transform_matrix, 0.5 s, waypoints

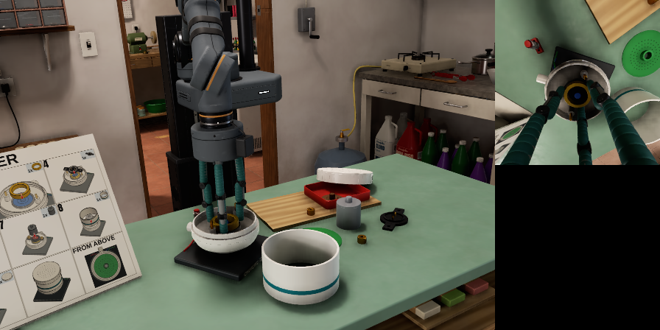R 589 -245 82, 0 0 -100, -2 100 0, 54. Camera 1381 -588 499, -84 43 -33, 47 88 -6
matrix: -1.000 -0.020 0.001 0.589 -0.020 1.000 0.000 -0.245 -0.001 0.000 -1.000 0.082; gripper: 0.054

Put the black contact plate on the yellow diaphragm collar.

matrix: -1.000 -0.025 0.005 0.589 -0.025 1.000 0.000 -0.245 -0.005 -0.001 -1.000 0.082; gripper: 0.069
